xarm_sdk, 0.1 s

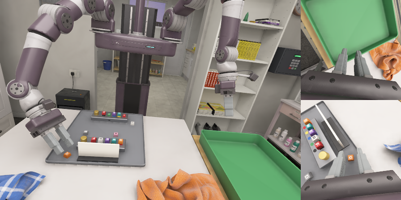R 562 -208 48, 28 62 -74, 91 -42 0, 31. L 478 381 184, 37 16 -92, 81 -54 23, 21. Base. Camera 1004 2 433, -91 11 -39, 7 99 13
right.set_servo_cartesian([562.0, -208.0, 48.4, 179.9, -42.7, 65.3])
right.set_gripper_position(280)
left.set_servo_cartesian([478.1, 380.8, 184.2, 166.1, -19.2, 60.9])
left.set_gripper_position(192)
base.move(0.0, 0.0, 0.0)

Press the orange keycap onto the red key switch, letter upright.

right.set_servo_cartesian([562.3, -207.6, 48.2, 179.9, -42.7, 65.3])
left.set_servo_cartesian([477.9, 381.0, 184.4, 166.1, -19.2, 60.9])
base.move(0.1, -0.1, 0.0)
